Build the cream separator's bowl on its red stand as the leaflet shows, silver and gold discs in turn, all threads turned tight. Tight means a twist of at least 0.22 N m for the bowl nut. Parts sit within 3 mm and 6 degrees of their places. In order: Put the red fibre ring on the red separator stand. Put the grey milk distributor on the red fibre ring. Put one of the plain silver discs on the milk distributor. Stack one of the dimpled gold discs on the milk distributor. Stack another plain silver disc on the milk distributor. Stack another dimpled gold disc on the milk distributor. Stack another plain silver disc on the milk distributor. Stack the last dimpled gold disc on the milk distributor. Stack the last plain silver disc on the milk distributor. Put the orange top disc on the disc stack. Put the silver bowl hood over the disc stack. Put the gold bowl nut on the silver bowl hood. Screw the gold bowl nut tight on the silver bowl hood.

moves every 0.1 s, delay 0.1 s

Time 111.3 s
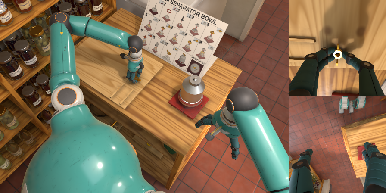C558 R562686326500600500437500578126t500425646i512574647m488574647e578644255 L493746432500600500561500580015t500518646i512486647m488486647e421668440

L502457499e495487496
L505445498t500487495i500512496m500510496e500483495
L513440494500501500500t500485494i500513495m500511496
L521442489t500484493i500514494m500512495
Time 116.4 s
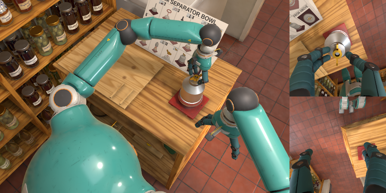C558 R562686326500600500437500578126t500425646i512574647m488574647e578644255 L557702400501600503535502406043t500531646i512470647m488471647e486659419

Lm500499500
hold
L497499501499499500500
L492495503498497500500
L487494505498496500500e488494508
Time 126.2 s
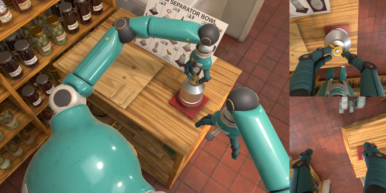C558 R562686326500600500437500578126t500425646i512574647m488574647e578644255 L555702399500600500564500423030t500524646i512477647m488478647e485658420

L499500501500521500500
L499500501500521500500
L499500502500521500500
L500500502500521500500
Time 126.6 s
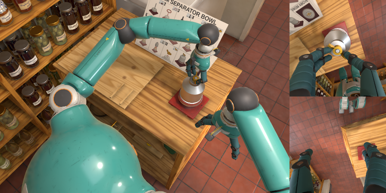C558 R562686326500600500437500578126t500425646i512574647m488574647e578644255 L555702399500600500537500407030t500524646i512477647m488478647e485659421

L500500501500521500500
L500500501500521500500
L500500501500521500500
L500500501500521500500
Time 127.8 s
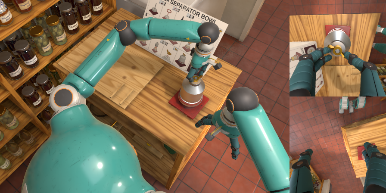C558 R562686326500600500437500578126t500425646i512574647m488574647e578644255 L555702401500600500428500430031t500525646i512476647m488478647e486662421

L501500501500524500500t500497499i500503499
L500500500500495500500t500496499i500504499
hold
Li500504499
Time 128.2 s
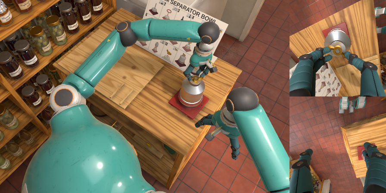C558 R562686326500600500437500578126t500425646i512574647m488574647e578644255 L556702401500600500414500449032t500525646i512476647m488478647e486663421

hold
Li500503499
L500499500500498500500t500503499i500498499m500495500
L499496500500489500500t500513500i500488500m500486500e498489498
L499491499500483500500t500518500i500483500m500485500e495484497
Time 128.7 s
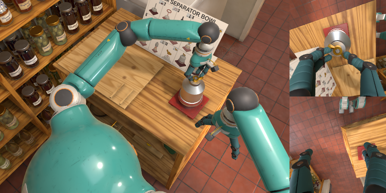C558 R562686326500600500437500578126t500425646i512574647m488574647e578644255 L556702401500600500417500445030t500524645i512477646m488477647e486663421

L499481499499488500500t500514500i500486500
L497473501t500506500i500493500
L488462505500500500500e488471495
L475459510e474464501
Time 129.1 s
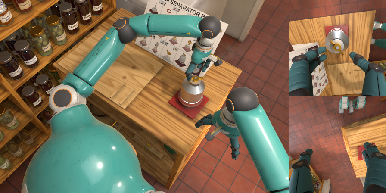C558 R562686326500600500437500578126t500425646i512574647m488574647e578644255 L555694401500600500427500432061t500540645i512462646m488463647e485657419

L458468515e460474515
L446484519e451490526
L444494522e448500528
L448496519e452503523
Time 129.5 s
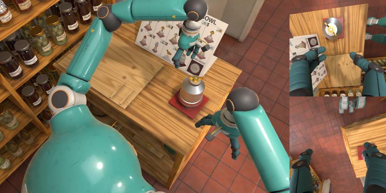C558 R562686326500600500437500578126t500425646i512574647m488574647e578644255 L539681406500600500427500432061t500540645i512462646m488462647e469646424

L460497514e462502515
L474498509
L487499505
hold
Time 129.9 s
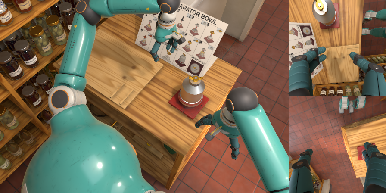C558 R562686326500600500437500578126t500425646i512574647m488574647e578644255 L521680413500600500427500432061t500540645i512462646m488462647e452647431

hold
hold
hold
hold
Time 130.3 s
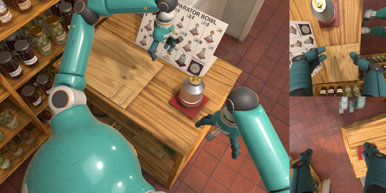C558 R562686326500600500437500578126t500425646i512574647m488574647e578644255 L520680413500600500427500432061t500540645i512462646m488462647e452647431

L501501500
hold
hold
hold
hold
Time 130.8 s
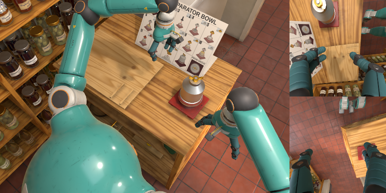C558 R562686326500600500437500578126t500425646i512574647m488574647e578644255 L520680413500600500427500432061t500540645i512462646m488462647e452647431

hold
hold
hold
hold
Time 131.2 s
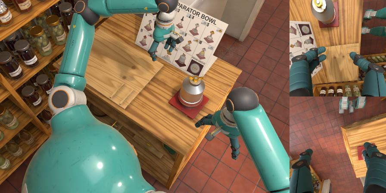C558 R562686326500600500437500578126t500425646i512574647m488574647e578644255 L520680413500600500427500432061t500540645i512462646m488462647e452647431

hold
hold
hold
hold
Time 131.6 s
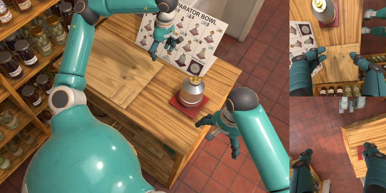C558 R562686326500600500437500578126t500425646i512574647m488574647e578644255 L520680413500600500427500432061t500540645i512462646m488462647e452647431

done
